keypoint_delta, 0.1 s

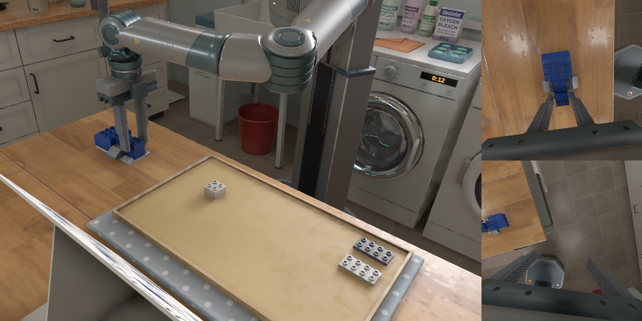R -386 276 1204, 0 100 0, -45 0 89, 128. L -229 486 840, 0 100 0, 59 0 81, 43. Base. Camera 1390, 2 53 85, 100 -4 0

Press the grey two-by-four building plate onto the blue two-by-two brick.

R500500500 L503479498 B500500500
